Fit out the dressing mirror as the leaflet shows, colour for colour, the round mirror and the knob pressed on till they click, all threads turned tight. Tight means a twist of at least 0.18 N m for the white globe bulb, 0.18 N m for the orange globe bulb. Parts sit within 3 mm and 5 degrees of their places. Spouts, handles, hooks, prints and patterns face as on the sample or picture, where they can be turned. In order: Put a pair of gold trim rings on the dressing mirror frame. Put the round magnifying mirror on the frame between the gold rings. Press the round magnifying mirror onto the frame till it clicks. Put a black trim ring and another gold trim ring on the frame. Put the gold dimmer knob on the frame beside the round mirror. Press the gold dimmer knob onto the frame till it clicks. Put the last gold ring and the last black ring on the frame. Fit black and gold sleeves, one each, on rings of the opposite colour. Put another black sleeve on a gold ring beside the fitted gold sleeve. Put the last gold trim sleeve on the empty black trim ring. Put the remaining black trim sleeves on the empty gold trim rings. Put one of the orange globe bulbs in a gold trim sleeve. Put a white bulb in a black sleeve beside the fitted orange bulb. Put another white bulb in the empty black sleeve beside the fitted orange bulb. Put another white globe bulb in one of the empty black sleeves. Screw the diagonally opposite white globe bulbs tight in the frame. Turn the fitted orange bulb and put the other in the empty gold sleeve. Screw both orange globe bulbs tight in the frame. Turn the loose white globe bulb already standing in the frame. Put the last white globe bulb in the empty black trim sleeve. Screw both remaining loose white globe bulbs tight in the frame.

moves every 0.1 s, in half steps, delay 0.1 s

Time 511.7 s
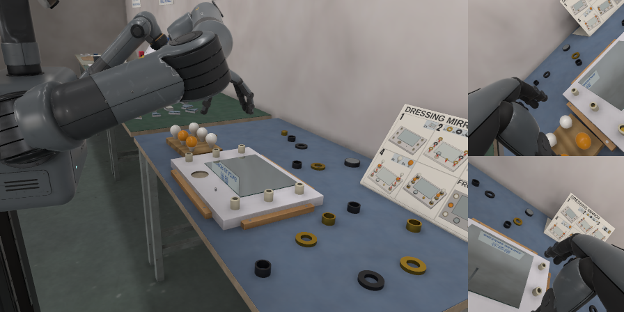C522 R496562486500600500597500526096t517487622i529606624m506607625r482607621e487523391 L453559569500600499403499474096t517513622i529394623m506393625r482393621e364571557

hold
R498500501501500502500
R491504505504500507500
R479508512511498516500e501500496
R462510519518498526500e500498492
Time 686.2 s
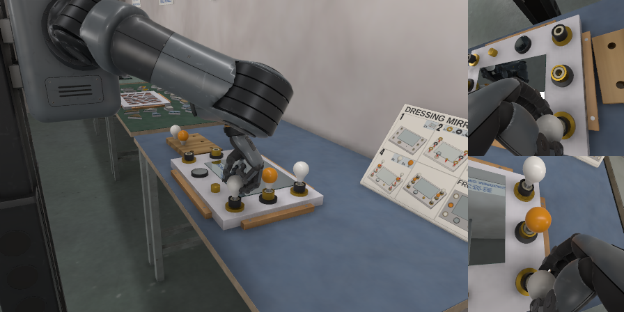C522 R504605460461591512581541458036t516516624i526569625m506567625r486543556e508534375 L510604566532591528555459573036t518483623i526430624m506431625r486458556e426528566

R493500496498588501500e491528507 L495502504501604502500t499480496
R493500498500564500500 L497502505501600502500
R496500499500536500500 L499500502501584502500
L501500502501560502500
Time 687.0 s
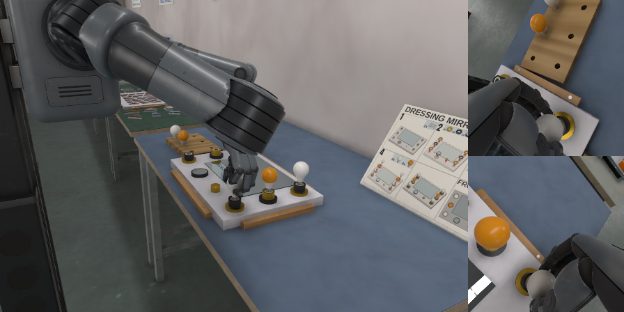C522 R504605459471591529550540424037t516516623i526570625m506568625r486543556e506539375 L509604567541591494591459505037t518483623i526429624m506430625r486458556e428527565

Rt502516497i499490497m500493497 Lt499485497i500505499m500508497
Rt501505499i500497499m500497499 Lt499495499i500502499m500503499
R501498502t500499500i500501500m500501500 L499500498t500501500i500499500m500499500
Rt500499500i500501500m500501500 Lt500501500i500499500m500499500
R500500500t500498500i500501500m500501500 Lt500502500i500498500m500498500
Rt500498500i500502500m500502500 L500500500500500500500t500502500i500498500m500498500
R500500500500496500500t500495500i501506500m500507500r500499502 L500500500500496500500t500505500i501494500m500493500r500501502
R501500502500476500500t500494500i501510499m500513499r500499505 L499500498500476500500t499505500i501492500m500491500r500501505
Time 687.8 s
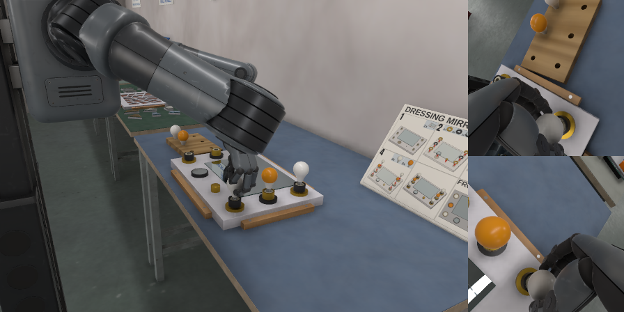C522 R504604459471591529551541424045t516513623i526575625m506573625r486543557e506539375 L510604567541591494591459506045t518487623i526425624m506426625r487458557e428527565

R503500503500452500500t501497500i501507499m500510499r500499505 L499500496500452500500t499502500r500501505
R505500505500424500500t501501500m500505500r500499505 L500500492500424500500r500501506e498502501
R504500507501404502500r500499505 L502500491498404501500r500501505e496502501
R502500508501396502500t500502500m500499500r500499504 L504500491498398501500t500499500r500501504e496504501
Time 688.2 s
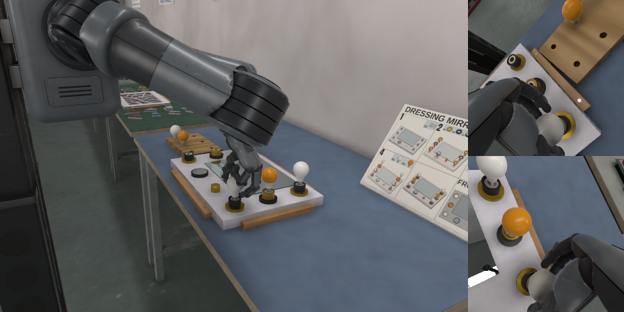C522 R504605460460591510582541461055t517511623i527582624m506582625r487541563e508534375 L510604566539591516576459551053t517489623i527419624m506419625r487460564e428528565

R502500508500394500500r500499503 L504500493498396501500
R500498508500394500500e509468495 L507498494500396500500r500500501
R496498507500394500500e509466495 L507500494500396500500
R496500507500394500500 L509500495500398500500
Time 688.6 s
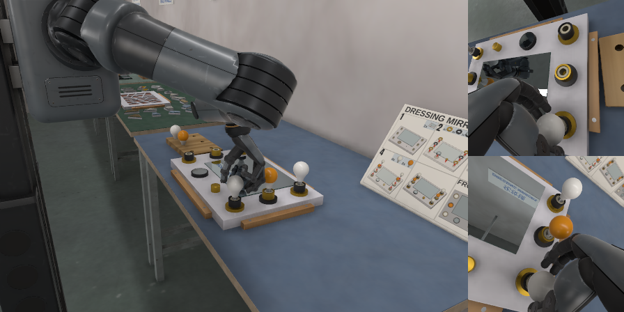C522 R505604461465591478585541532054t517512623i527582624m506581625r487540566e510527375 L510604565516591539518459589053t517488623i527419624m506419625r487460566e426529566

R494500508501394502500 L510498497498398499500
R493500504501394502500 L510500499498396499500
R493500504500394500500e507472504 L509500502500396500500
R492500502500396500500e510466505 L509498504500398500500
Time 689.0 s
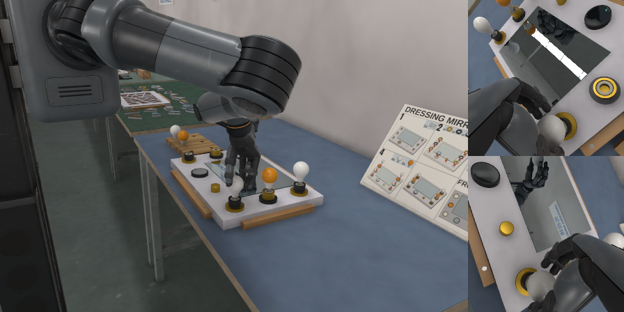C522 R504605462492591459535541584053t517512623i527582624m506581625r487540566e511522375 L512604565484591538449459576053t517488623i527419624m506419625r487460566e423531566

R492500500501396502500 L505500505499398498500
R491500498501394502500 L506500507499396498500e490502503
R491498496500396500500 L504498507498398501500e496500501
R493498496500394500500 L504498507498396501500
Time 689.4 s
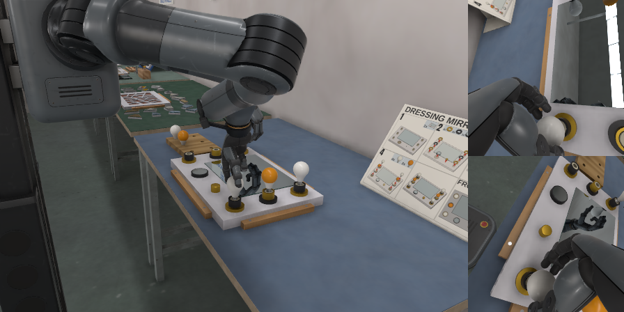C522 R503604462524591466464541584053t517512623i527582624m506581625r487540566e513515377 L512604566461591516411459518053t517488623i527419624m506419625r487460566e422532566

R494500493501394502500 L502502508500398500500
R496500493501396502500 L501500510499398498500
R496500493500394500500 L496500509499396498500
R498500492500394500500 L496500507500398500500e505510495
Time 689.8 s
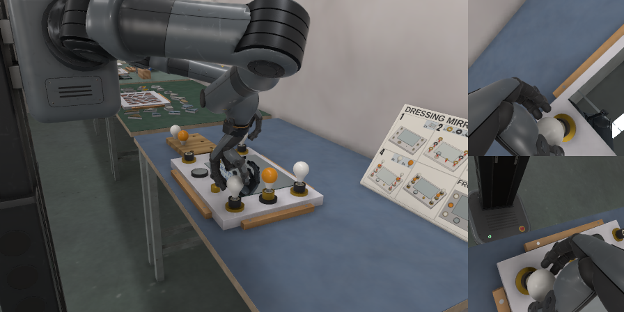C522 R503604461541591493415541533053t517512623i527582624m506581625r487540566e515511381 L512604567462591484424459450053t517488623i527419624m506419625r487460566e421535565

R499500490498394501500 L494500508500396500500
R502498491498396501500e509482524 L494500508500396500500
R504498493500394500500e508486521 L491502505498396501500
R504500493500392500500 L491498505500396500500
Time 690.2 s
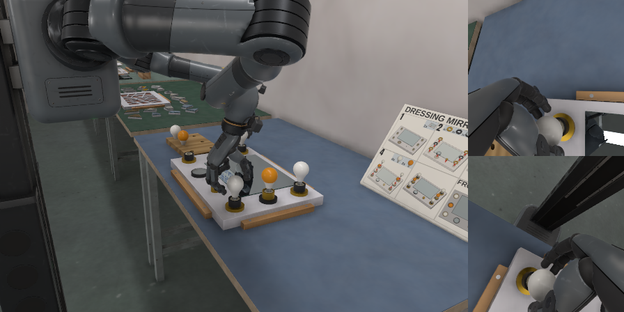C522 R503604460533591525417541461053t517512623i527582624m506581625r487540566e516507385 L511604568484591461483459410053t517488623i527419624m506419625r487460566e423538564

R504500493500394500500 L490500501500398500500
R507500494500394500500e503484518 L491500498500396500500e511518487
R507500496500398500500e503482518 L491500498500396500500e511516487
R508500498500414500500 L491500498498396501500e510520485
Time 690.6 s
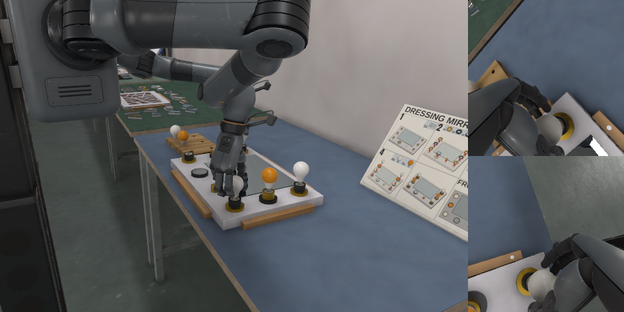C522 R503604459506591541470541414053t517512623i527582624m506581625r487540566e517505389 L510604568516591462551459424053t517488623i527419624m506419625r487460566e424542561

R504500499500438500500 L493500496498400501500e508522483
R502500499500464500500 L494498493500416500500
L496500495500438500500
L499500496500466500500
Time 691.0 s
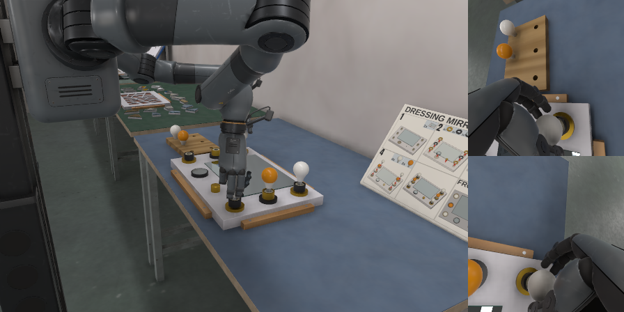C522 R503604459493591541497541409053t517512623i527582624m506581625r487540566e517504389 L510604567536591478586459469053t517488623i527419624m506419625r487460566e425547558

hold
hold
Rt500503500i500497500m500497500 Lt500497500i500503500m500503499
R498500501t500505500i499495500m500495500 L499500498t500495500i500505500m500506499
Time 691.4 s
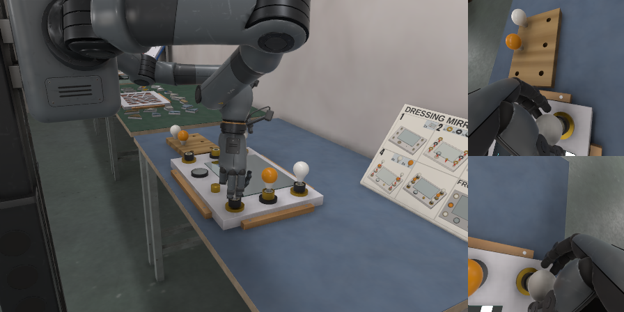C522 R503604459493591541497541409052t517512623i527581624m506581625r487540566e517504389 L510604567536591480587459473052t517488623i527420624m506419625r487460566e425547557

Rt500505500m500495500 Lt500495500m500505500
Rt500504500i500495500m500495500 L498502499t500496500i500504500m500504500
Rt500499500i500496500m500495500 Lt500496500i500504500m500504500
R500500500500504500500i500496500m500495500 L500500500500504500500t500501500i500504500m500505500
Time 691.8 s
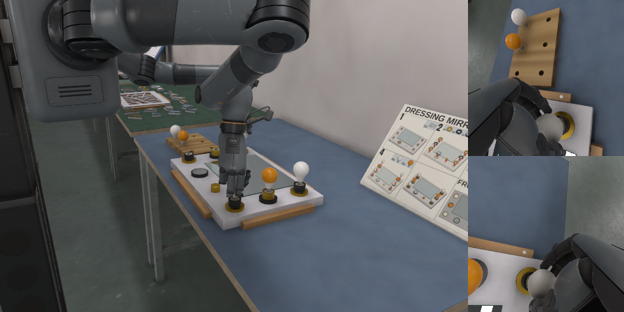C522 R503604460493591541497541409042t517516624i526575624m506574625r487540566e517504390 L509605567537591480587459473041t517484624i526425624m506426624r487460566e425547557

R498500501500524500500i500496500m500495500 L501500502500524500500i500504500m500504500
R496500501500550500500i500496500m500495500 L501500504500548500500m500504500
R494500502500576500500i500499500m500495500 L505500505500574500500i500503500m500499500
R491500505500596500500t500508500i500498500m500497499 L508500506502594499500t500494499i500501500m500501499e497474518
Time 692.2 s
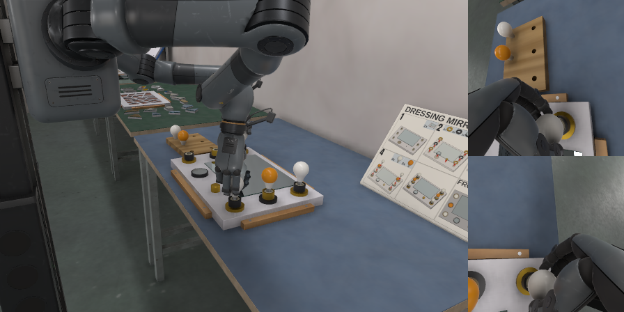C522 R503605459508591541465541416040t517514624i526572624m506570625r487540566e517506388 L510605567528591469573459445040t517485623i526428624m506429625r487460566e425545559

R492500509500604500500t501516498i500495499m500494497r500500497 L509500504502602499500t500487498i500504499m500505498r500500498e497472520
R494500508500604500500t501521496i499491498m500491496 L509500504500602500500t501482498i499507499m500508498r500500497e492476517
R494500508500604500500t501519496r500500497 L509500502500602500500t501482497i499508498m500509497r500500497e492480515
R496500509500606500500t501520496i499489498m500488497r500500497 L510500499502604499500t502482497r500500497e491482513
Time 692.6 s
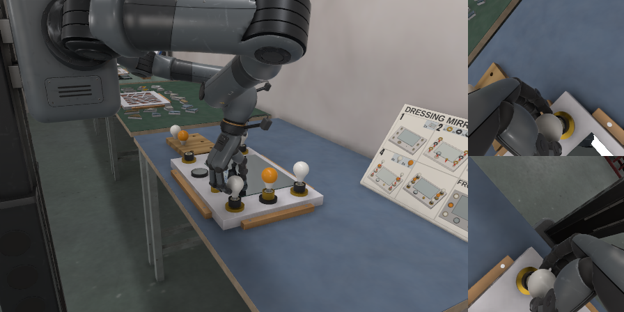C522 R502605460535591523416541466036t517518623i526571624m506569624r487540563e516508385 L510605567498591458514459410036t516482623i526429624m506429624r487460564e423540562

R497500511500606500500r500500497 L510500497502604499500i499508498r500500497e493482512
R499500511500606500500r500500497 L510500497500604500500r500500497
R503500512500608500500e495510481 L509500495500604500500r500500497
R505500511502604499500t502521496m500490496r500501497e494514485 L509500493499602498500
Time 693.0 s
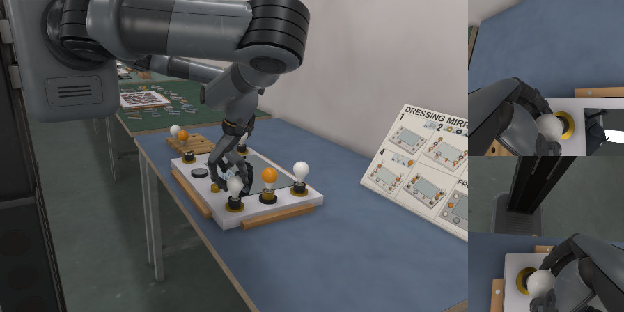C522 R502605461540591490417541537036t517517624i526571625m506568625r487540560e515511382 L511605567469591472446459426036t516482623i526429624m506429624r487460560e422536565

R505500509502606499500e491518477 L508500491499602498500t503482497r500499498
R507500509500606500500 L507500490502602499500
R509500508500606500500r500501499 L505500488502602499500
R510500505501604498500 L503500489499602498500t503481496m500508498r500499499
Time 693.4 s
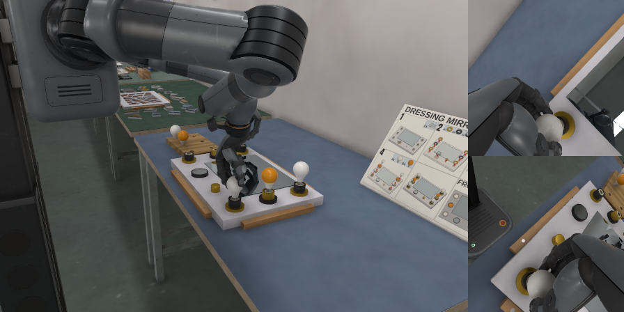C522 R503605462521591464469541586036t516517624i526570625m506568625r487541557e513516378 L511605567458591503410459485036t516482624i526430624m506430624r487459558e421533566

R511500503501604498500 L501500489498602499500
R511500501500606500500 L499500488500604500500
R510500499500608500500e494522493 L499500488500604500500
R510500497499606498500 L497500488498602501500
